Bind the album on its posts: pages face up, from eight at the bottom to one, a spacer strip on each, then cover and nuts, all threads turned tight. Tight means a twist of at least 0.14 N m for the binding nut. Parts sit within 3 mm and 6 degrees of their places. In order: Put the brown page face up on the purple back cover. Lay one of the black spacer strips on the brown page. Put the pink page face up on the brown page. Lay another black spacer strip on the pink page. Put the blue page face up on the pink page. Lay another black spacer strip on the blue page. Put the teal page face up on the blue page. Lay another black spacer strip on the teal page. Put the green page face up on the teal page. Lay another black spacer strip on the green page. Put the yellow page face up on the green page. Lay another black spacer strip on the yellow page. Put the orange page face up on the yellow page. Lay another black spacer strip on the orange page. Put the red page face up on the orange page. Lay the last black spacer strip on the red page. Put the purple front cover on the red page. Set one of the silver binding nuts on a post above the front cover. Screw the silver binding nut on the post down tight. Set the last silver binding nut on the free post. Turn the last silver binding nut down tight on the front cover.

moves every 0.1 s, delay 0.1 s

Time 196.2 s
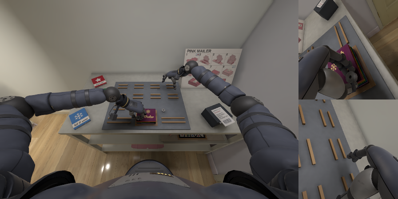C552 R540635387499600501429499571096t515491624i524602626m506602625r490540566l479539559e597586302 L486639321499600501400499505019t516471624i524437626m506437625r490458557l478458551e390575293 E500552

L501500499499548500500t500491497
L501500499500551500500t500491498
L501500499500553500500t500490498r500500499e539501525
L501500499500554500500i499505499m500504499
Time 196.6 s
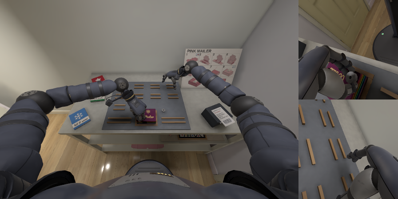C552 R540635387499600501429499571096t515491624i524602626m506602625r490540566l479539559e597586302 L486639320500600501428500569019t516471624i524438625m506437625r490457557l478458551e402577301 E500552

L501500500500554500500t500489497e544495523
L501500499500554500500e543489521
L501500499500555501500t499489497m500503499
L501500499500555501500e541490514
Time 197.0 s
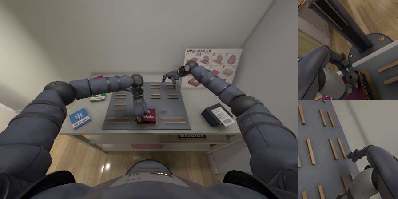C552 R540636387499600501429499571096t515491624i524602626m506602625r490540566l479539559e597586302 L486639320501600500498500600019t516471624i524438626m506438625r490457556l478458551e419575310 E500552

L501500499501554500500e536483512
L501500500501553500500e531477510
L501500500501546501500
L501500500501532501500
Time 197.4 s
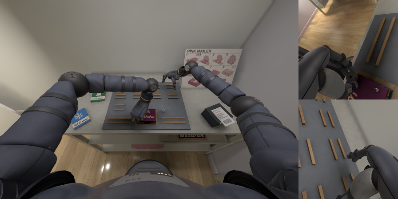C552 R540635387499600501429499571096t515491624i524602626m506602625r490540566l479539559e597586302 L486639320501600499569500572019t517471624i524437626m506437626r490457556l478458551e434568316 E500552

L501500499501519500500
L500500499500509500500
Lt497491497i499507498
hold
